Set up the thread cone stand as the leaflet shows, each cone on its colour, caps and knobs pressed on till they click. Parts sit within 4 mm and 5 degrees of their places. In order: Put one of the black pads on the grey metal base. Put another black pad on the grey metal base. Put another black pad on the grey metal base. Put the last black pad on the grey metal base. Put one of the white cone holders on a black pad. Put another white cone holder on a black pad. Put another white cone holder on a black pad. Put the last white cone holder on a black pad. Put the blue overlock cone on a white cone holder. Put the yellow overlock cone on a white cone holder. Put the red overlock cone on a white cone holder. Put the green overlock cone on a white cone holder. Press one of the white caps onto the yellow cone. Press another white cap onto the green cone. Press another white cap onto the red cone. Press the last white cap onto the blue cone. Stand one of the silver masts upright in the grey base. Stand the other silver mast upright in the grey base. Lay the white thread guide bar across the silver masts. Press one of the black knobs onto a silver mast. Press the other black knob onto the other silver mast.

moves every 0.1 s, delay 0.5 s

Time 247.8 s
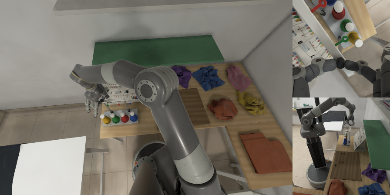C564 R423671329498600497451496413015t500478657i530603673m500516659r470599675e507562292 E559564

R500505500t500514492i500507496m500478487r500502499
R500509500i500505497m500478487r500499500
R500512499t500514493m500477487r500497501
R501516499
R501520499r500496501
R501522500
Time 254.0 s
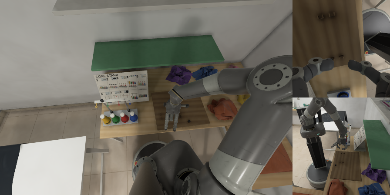C564 R548704317503600492489492401028t500473658i530625657m500524660r470625657e577548285 E559564

R542519491502497500500
R528512494502498499500
R513506497501499499500
hold
hold
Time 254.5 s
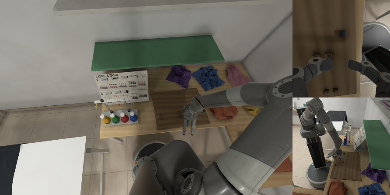C564 R581719312500600494499494400028t500473658i530625657m500524660r470625657e597558281 E559564

R500499501
hold
R500501500
R500512500
R499524501
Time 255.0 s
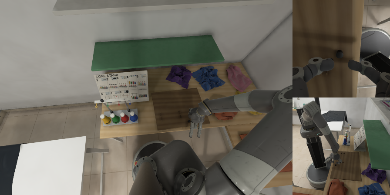C564 R591724309500600496502496400028t500473658i530625657m500524660r470625657e605563278 E559564

R499526501
R500520501
R500511500
hold
hold
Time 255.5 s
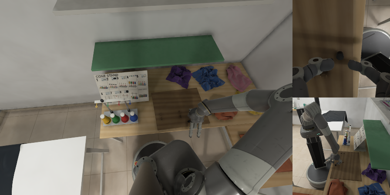C564 R591727310500600496502496400028t500473658i530625657m500524660r470625657e604565280 E559564

Rt500504500m500496500
R500500499t500505500m500495500
Rt500505500m500495500
Rt500504500m500495500
Rt500503500m500495500
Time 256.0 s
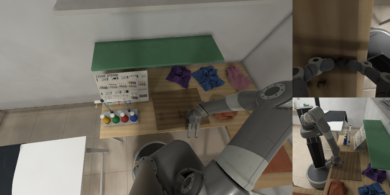C564 R591735310500600496501496400028t500473658i530625657m500524660r470625657e604572285 E559564

Rt500503500m500495500
Rt500500498i500499501m500498498
Rt500501498i500495504m500495497r500497503
Rt500503497i500493506m500493495r500492507
Ri500493506
